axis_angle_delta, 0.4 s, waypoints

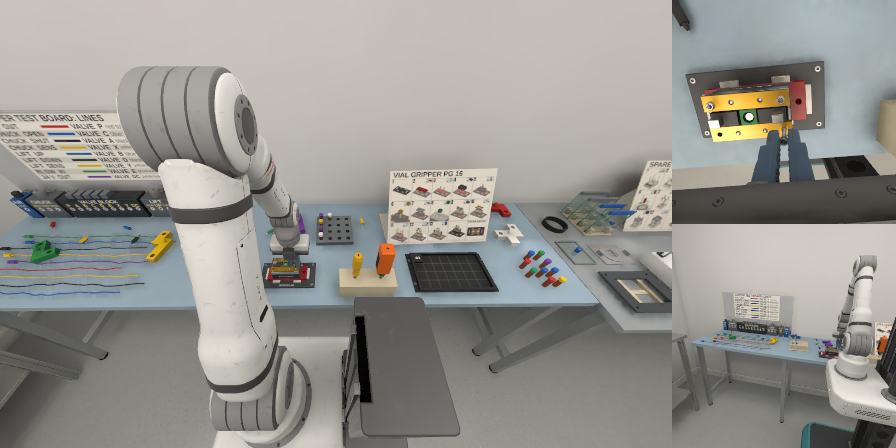R 62 -360 109, 1 0 -100, -100 0 -1, 8. Base. Head -90 46. Camera -77 70 738, 0 -70 -72, -100 0 0

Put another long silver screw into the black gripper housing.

position: 0.0 0.1 -2.1; gripper: 0.0
head: 0.1 0.0
